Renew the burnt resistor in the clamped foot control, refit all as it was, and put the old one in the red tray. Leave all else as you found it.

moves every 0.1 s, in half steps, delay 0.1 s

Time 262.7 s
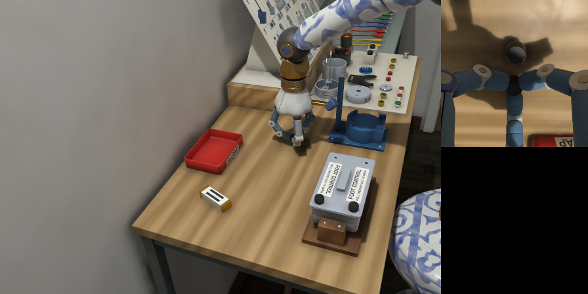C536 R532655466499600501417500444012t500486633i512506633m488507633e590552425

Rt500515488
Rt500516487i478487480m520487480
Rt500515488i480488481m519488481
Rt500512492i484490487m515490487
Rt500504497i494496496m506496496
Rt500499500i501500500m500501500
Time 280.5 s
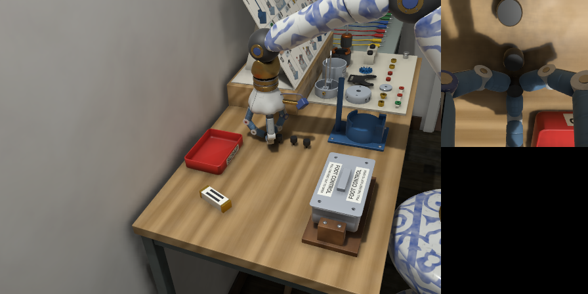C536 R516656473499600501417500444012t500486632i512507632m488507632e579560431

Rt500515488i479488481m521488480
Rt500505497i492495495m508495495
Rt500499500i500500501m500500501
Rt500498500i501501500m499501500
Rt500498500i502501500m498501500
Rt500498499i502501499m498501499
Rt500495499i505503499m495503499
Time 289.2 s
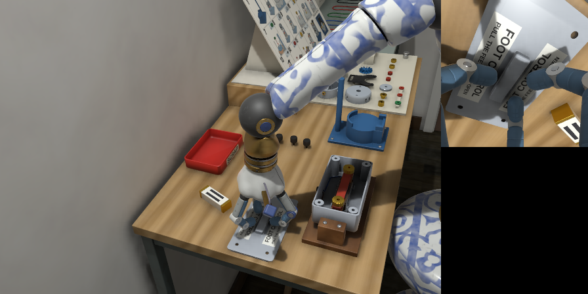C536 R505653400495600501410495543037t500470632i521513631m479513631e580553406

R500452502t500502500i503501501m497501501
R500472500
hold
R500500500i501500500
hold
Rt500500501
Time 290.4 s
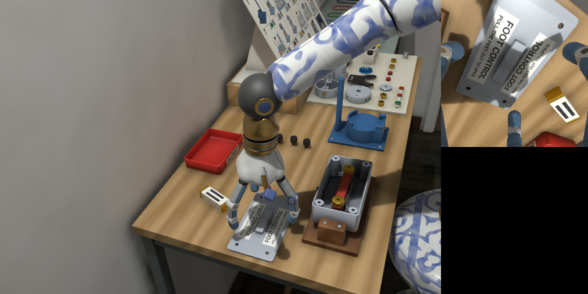C536 R505646400495600501410495543132t500425648i564537648m436537648e583552406

Rt500493498
hold
R500496500t500505499i498498500m503498500
R500478500t500511500i492495500m508495500
R500462500500504500500t500513500i489494500m511494500
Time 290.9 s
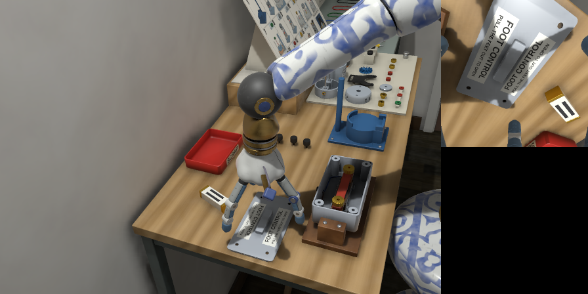C536 R505644400495600501410495543137t500424647i567538647m433538647e584551406

R504460501498522500500t500510500i490494500m510494500
R510466500498544500500t500506500i490494500m510494500
R525470497496566499500t500504500i490494500m510494500
R538474494496580499500t500504500i490494500m510494500
R544478494496586499500t500506500i490494500m510494500
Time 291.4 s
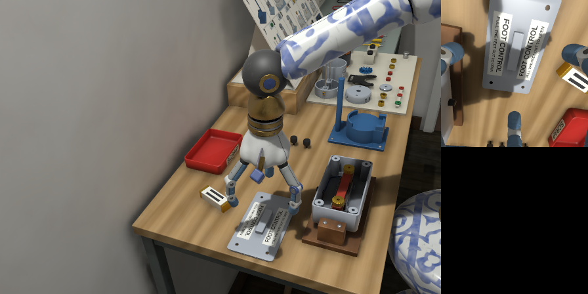C536 R510635400495600501440497580104t500436647i550529647m450529647e591548404

R547484492497590497500t500508500i490494500m510494500
R549488493497590497500t500509500i490494500m510494500
R549490493498590498500t500509500i490494500m510494500
R551492493498590498500t500508500i490494500m511494500
R551494493497588497500t500508500i489494500m511494500
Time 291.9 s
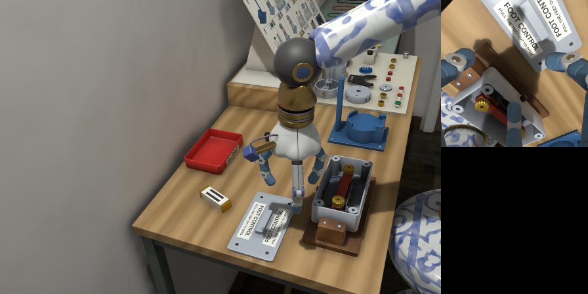C536 R524632398497600500521500598072t500449647i536520647m464520647e603545401

R548496495498588498500t500510500i489494500m511494500
R548496495498590498500t500512500i489494500m511494500
R549498493498590498500t500512500i489494500m511494500
R549498493498586498500t500513500i495497500m505497500
R541498493498572498500t500513500i495497500m505497500
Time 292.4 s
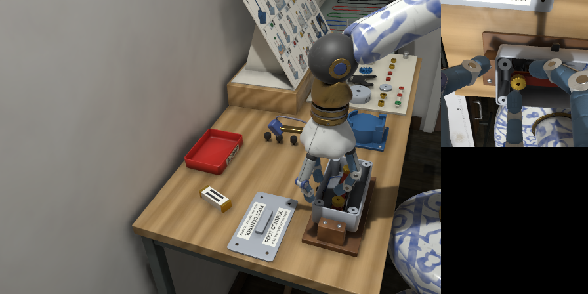C536 R538632396498600500587502549038t500467647i521512647m479512647e616543400

R530498496500554498500t500513500
R516500500500530498500t500502499i494497498m506497498
Rt500506497i489494495m511494495
Rt500503499i498499499m502499499
Rt500509498i494496497m506496497
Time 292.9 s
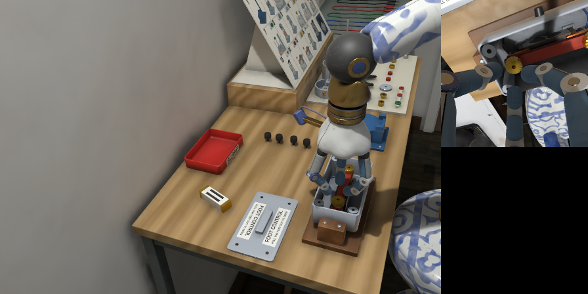C536 R542631395499600499597501525016t500479645i512507644m488507644e619543399

R500502500t500511496i490494495m510494495
R500516500500502500500t500498501i505503502m495503502
R498530498500504500500t500495503
R498532498
R500526500
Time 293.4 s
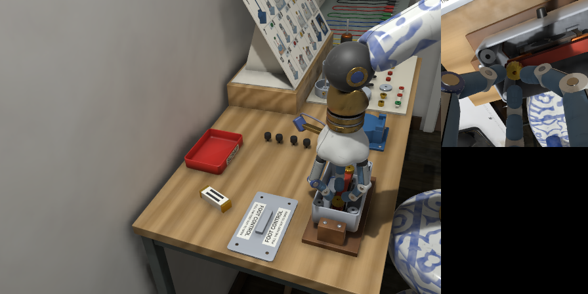C536 R542637395500600500597501523021t500480646i516509646m484509646e617543400

R502514500
hold
R500500500m499500501
Rm498500501
Rt500503500i499499501m500499501
Rt500505500i497498501m503497501
R500502500t500505500i496498500
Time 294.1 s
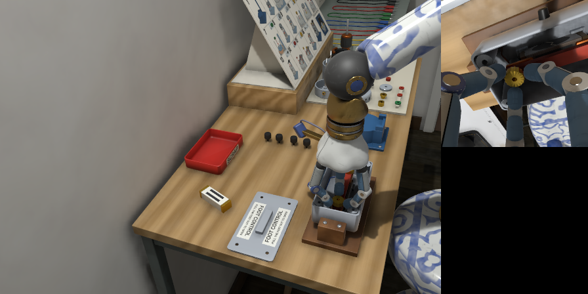C536 R542638395499600499597501524021t500482647i516510647m484510647e617543400

Rt500501499i499499499m501499499
R500500500500496500500t500505497i493496496m506496496
R500500500500468500500t500510495i488493493m512492493
R500500502500436500500t500513494i484491491m516490491
R500500500500412500500m516492491
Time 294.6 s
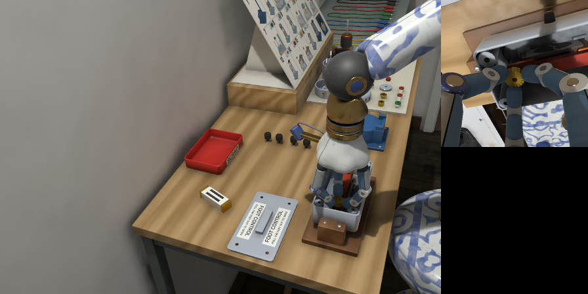C536 R542639395499600499588501547016t500484646i513509646m485507646e616543400

R500500500500400502500i487490492
R500502500500392502500i488490493
R500502500502390500500i489491493
R500502500502390500500t500507497i494494497m510496495
R500502500500390500500t500504498i498497498m506499497
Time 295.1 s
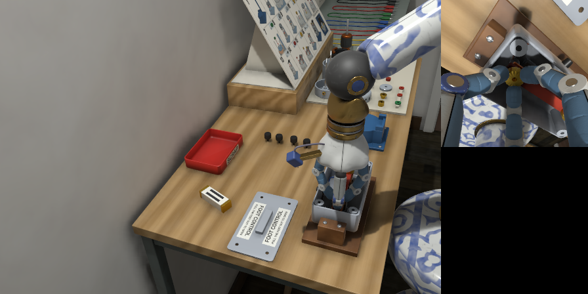C536 R542638395499600500508500600015t500484646i513508645m486507646e617543400

R500502502500390500500
R500502502500392500500
R500502500500392500500t500506497i495496498m508497497
R498500500500392500500t500507497i494495498
R498500500502390500500t500508497i493494497m509496496
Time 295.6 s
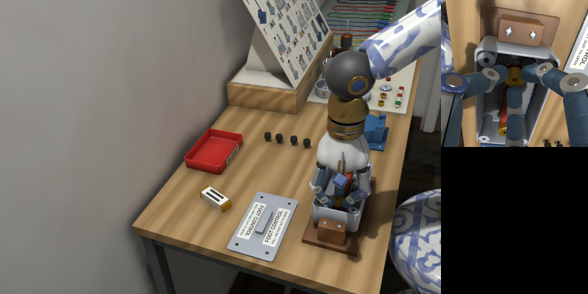C536 R542638395499600499418499557017t500484646i514508646m486508646e617543400

R500502500502390500500t500509496i492494496m511495495
R500502500500390500500i491494495m512495494
R498502500500392500500t500510495i490493494m513494493
R498502500500390500500
R500502500502392500500
